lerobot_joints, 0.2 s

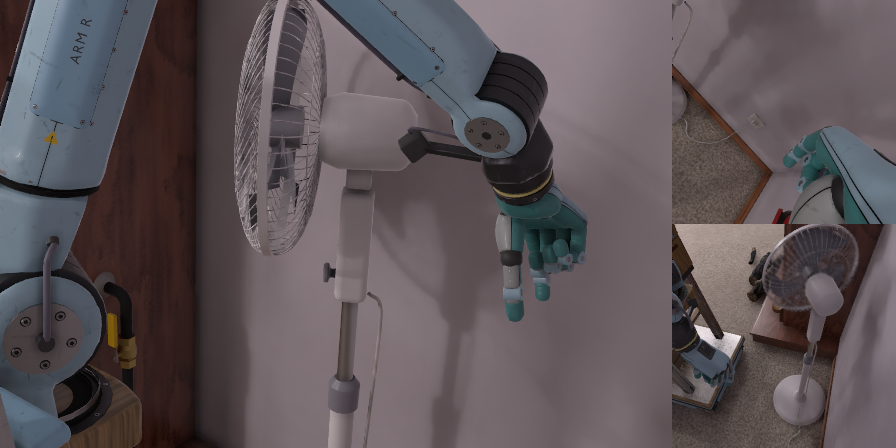R joints 26 10 -23 120 -137 -31 89, 630 -392 908, -12 -22 -97, 99 9 -15, 47, tips 15 4 124, 15 88 125, 6 44 74, -10 40 66, -21 39 60. Torso joints 466. Camera -265 -756 1369, 76 52 -38, 59 -81 6
{"j1.pos": 25.9, "j2.pos": 10.5, "j3.pos": -22.9, "j4.pos": 119.9, "j5.pos": -137.3, "j6.pos": -30.9, "j7.pos": 88.9, "grip.pos": 49, "thumb_x.pos": 15.3, "thumb_y.pos": 3.8, "thumb_z.pos": 124.3, "index_x.pos": 15.1, "index_y.pos": 88.2, "index_z.pos": 125.1, "middle_x.pos": 6.0, "middle_y.pos": 43.7, "middle_z.pos": 74.3, "ring_x.pos": -10.0, "ring_y.pos": 39.9, "ring_z.pos": 66.4, "little_x.pos": -21.5, "little_y.pos": 38.8, "little_z.pos": 59.7, "t1.pos": 466.4}

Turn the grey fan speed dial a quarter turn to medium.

{"j1.pos": 20.1, "j2.pos": 11.9, "j3.pos": -21.8, "j4.pos": 125.1, "j5.pos": -142.1, "j6.pos": -17.4, "j7.pos": 87.9, "grip.pos": 34, "thumb_x.pos": 15.3, "thumb_y.pos": 15.8, "thumb_z.pos": 124.3, "index_x.pos": 15.1, "index_y.pos": 77.2, "index_z.pos": 125.1, "middle_x.pos": 6.0, "middle_y.pos": 43.7, "middle_z.pos": 74.2, "ring_x.pos": -9.9, "ring_y.pos": 39.5, "ring_z.pos": 67.2, "little_x.pos": -20.6, "little_y.pos": 38.8, "little_z.pos": 59.1, "t1.pos": 466.4}
